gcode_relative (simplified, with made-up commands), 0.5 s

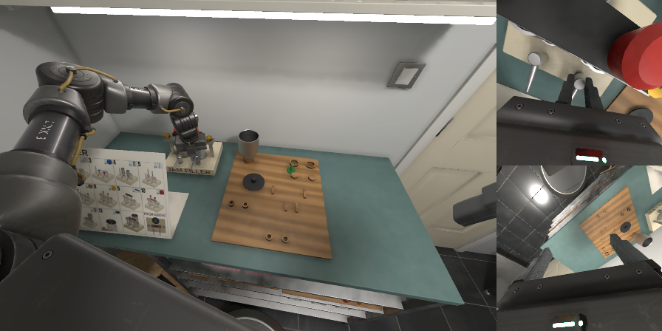R 266 -183 488, 11 16 -98, 20 96 18, 110. L 588 447 89, 15 9 -99, 50 -87 0, 21. Base. Head 21 46. Camera 125 29 648, 64 25 -72, 36 -93 0

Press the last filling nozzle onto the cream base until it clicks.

T2 G91 G1 X-0.7 Y0.4 Z-16.1 A-0.1 B0.4 C0.0 S11.7
